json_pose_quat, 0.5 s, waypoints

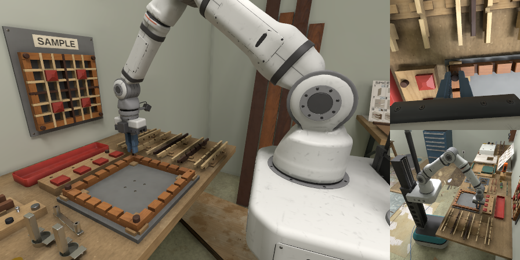R 614 -102 53, 0 0 -100, -99 14 0, 14. Base. Camera 163 481 361, 31 -90 -31, -94 -33 1
{"arm": {"position": [0.614, -0.102, 0.053], "rotation": [0.001, 0.655, -0.755, 0.001], "gripper": 0.014}, "base": [0.000, 0.000, 0.000]}

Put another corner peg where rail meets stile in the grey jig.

{"arm": {"position": [0.614, -0.102, 0.040], "rotation": [0.002, 0.655, -0.755, 0.000], "gripper": 0.000}}
